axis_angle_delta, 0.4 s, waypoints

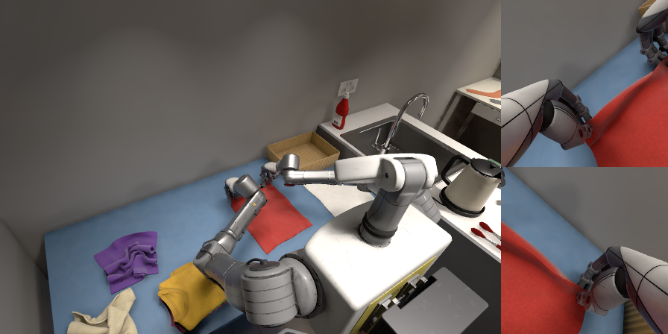R 749 -249 23, 4 1 -100, 99 14 4, 2, tips 18 45 132, 25 64 135, 7 64 135, -11 59 131. L 714 -40 56, 11 0 -99, -99 7 -11, 0, tips 18 -46 131, 24 -63 135, 6 -62 134, -12 -58 131. Base. Camera -120 446 1081, 63 -42 -66, -52 -85 5

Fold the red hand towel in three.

right position: -1.4 -0.3 2.5; rotation: 0.35 0.34 -0.87 0.5; gripper: 0.0; thumb: 0.1 1.8 -0.8; index: -0.2 -1.3 -0.5; middle: 0.0 -0.6 -0.2; ring: 0.0 0.1 0.0
left position: -0.3 -0.1 0.4; rotation: -0.24 -0.95 0.20 1.2; gripper: 0.0; thumb: 0.1 -1.6 -0.7; index: -0.1 1.2 -0.4; middle: 0.0 0.6 -0.2; ring: 0.0 0.0 0.0
base: 0.0 0.0 0.0
